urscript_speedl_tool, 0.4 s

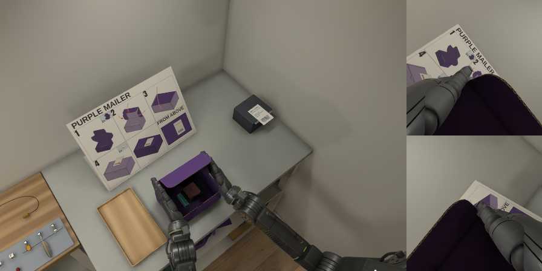R 1 924 463, -99 -10 1, 1 -1 100, 25, tips 47 87 62, 22 121 81, 4 129 85, -14 123 80, -33 103 71. L -54 923 427, 41 -9 91, 91 1 -41, 24, tips 47 -87 62, 23 -119 83, 4 -129 86, -15 -121 82, -32 -105 70. Base. Camera 1101, 2 83 56, 100 -2 0

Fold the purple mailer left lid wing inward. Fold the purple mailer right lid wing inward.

speedl(in_tool([-0.038, -0.034, -0.045, 0.34, 0.00, -0.35]), a=5) # right
rq_move(176) # right
set_thumb([0.000, 0.000, 0.000]) # right
set_index([0.000, 0.000, -0.003]) # right
set_middle([0.000, 0.000, -0.003]) # right
set_ring([-0.002, -0.002, 0.001]) # right
set_little([0.000, 0.000, 0.000]) # right
speedl(in_tool([-0.037, 0.035, -0.044, -0.34, -0.01, 0.36]), a=5) # left
rq_move(179) # left
set_thumb([0.000, 0.000, 0.000]) # left
set_index([0.001, -0.003, -0.005]) # left
set_middle([0.000, 0.000, 0.000]) # left
set_ring([0.000, 0.000, 0.000]) # left
set_little([-0.005, 0.003, 0.002]) # left
set_base([0.000, 0.000, 0.000])
